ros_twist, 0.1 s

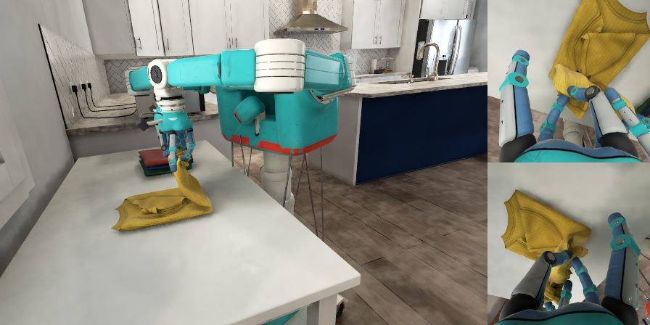R 400 -56 162, 1 -1 -100, -77 64 -1, 0, tips 0 -2 122, 76 0 122, 0 12 121, -85 0 117. L 444 67 161, 0 0 -100, 77 -64 0, 0, tips 0 6 122, 76 0 122, 0 -8 121, -75 0 122. Base. Camera 767 710 374, -61 -72 -32, -75 66 -6

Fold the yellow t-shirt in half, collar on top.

right_twist: {linear: {x: 0.067, y: -0.029, z: -0.066}, angular: {x: 0.00, y: 0.00, z: 0.00}}
right_gripper: {position: 0.000}
right_thumb: {thumb_x: 0.000, thumb_y: 0.000, thumb_z: 0.000}
right_index: {index_x: 0.000, index_y: 0.000, index_z: 0.000}
right_middle: {middle_x: 0.000, middle_y: 0.000, middle_z: 0.000}
right_ring: {ring_x: 0.000, ring_y: 0.000, ring_z: 0.000}
left_twist: {linear: {x: 0.066, y: -0.030, z: -0.067}, angular: {x: 0.00, y: 0.00, z: 0.00}}
left_gripper: {position: 0.000}
left_thumb: {thumb_x: 0.000, thumb_y: 0.000, thumb_z: 0.000}
left_index: {index_x: 0.000, index_y: 0.000, index_z: 0.000}
left_middle: {middle_x: 0.000, middle_y: 0.000, middle_z: 0.000}
left_ring: {ring_x: 0.000, ring_y: 0.000, ring_z: 0.000}
cmd_vel: {linear: {x: 0.000, y: 0.000}, angular: {z: 0.00}}
